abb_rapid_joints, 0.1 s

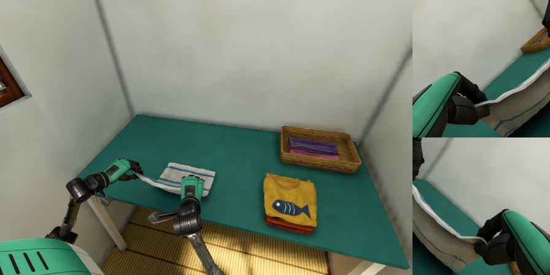R joints 64 21 -13 129 28 -91 18, 582 -119 1019, 54 17 -82, 78 27 57, 0, tips 16 44 122, 21 58 125, 4 56 124, -12 53 122, -28 55 109. L joints 67 26 -19 128 30 -87 25, 588 108 1021, 55 -18 -82, -78 25 -57, 0, tips 16 -39 126, 22 -55 126, 4 -55 127, -13 -47 121, -28 -49 109. Torso joints 106. Base. Camera 146 -350 1651, 74 26 -62, 31 -95 -4
T_ROB_R: MoveAbsJ [63.6,21.1,-13.4,129.0,28.3,-90.7,18.1], vmax, fine, tool0;
T_ROB_R: g_MoveTo 0.0;
T_ROB_R: Set_thumb [16.0,43.7,122.4];
T_ROB_R: Set_index [20.6,58.2,125.1];
T_ROB_R: Set_middle [4.1,56.2,123.9];
T_ROB_R: Set_ring [-12.5,52.6,121.7];
T_ROB_R: Set_little [-28.0,54.5,109.3];
T_ROB_L: MoveAbsJ [66.8,26.2,-18.7,127.8,29.8,-87.4,24.8], vmax, fine, tool0;
T_ROB_L: g_MoveTo 0.2;
T_ROB_L: Set_thumb [15.5,-39.4,125.5];
T_ROB_L: Set_index [21.7,-54.6,125.9];
T_ROB_L: Set_middle [4.0,-54.5,127.1];
T_ROB_L: Set_ring [-12.7,-47.1,121.2];
T_ROB_L: Set_little [-27.6,-49.3,109.3];
Set_torso [106.0];
Set_base [0.0,0.0,0.0];

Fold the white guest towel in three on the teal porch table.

T_ROB_R: MoveAbsJ [67.8,20.3,-13.5,126.8,29.3,-92.8,18.1], vmax, fine, tool0;
T_ROB_R: Set_thumb [17.2,59.6,115.3];
T_ROB_R: Set_index [20.0,45.5,120.3];
T_ROB_R: Set_middle [4.3,52.6,122.4];
T_ROB_R: Set_ring [-12.5,53.0,121.7];
T_ROB_L: MoveAbsJ [71.1,25.1,-18.5,125.4,31.4,-90.0,24.6], vmax, fine, tool0;
T_ROB_L: g_MoveTo 0.0;
T_ROB_L: Set_thumb [16.2,-54.2,120.4];
T_ROB_L: Set_index [20.8,-46.8,123.1];
T_ROB_L: Set_middle [4.7,-47.5,124.2];
T_ROB_L: Set_ring [-12.7,-46.9,121.2];
T_ROB_L: Set_little [-28.0,-49.8,109.3];
